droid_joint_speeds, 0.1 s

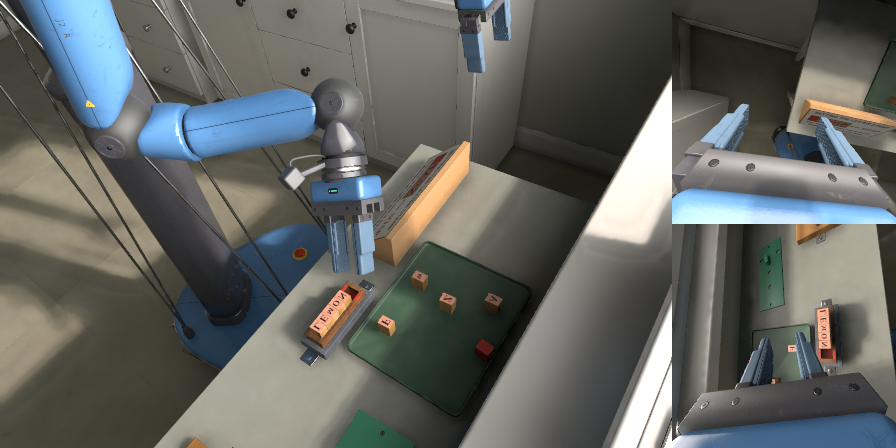R joints 1 -17 112 137 93 121, 328 -374 153, -1 -68 -73, -81 43 -40, 34. L joints -22 27 83 2 -101 168, 582 2 230, 14 -9 -99, -57 -82 -1, 94. Torso joints 776. Base. Camera 400 -796 737, -12 64 -75, 99 1 -16

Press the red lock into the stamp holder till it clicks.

[0.00, -0.15, 0.11, -0.37, -0.66, -0.16, 0.64, 0.00, 0.00, 0.00, 0.00, 0.00, 0.00, 0.00, 0.000, 0.000, 0.000, 0.00]
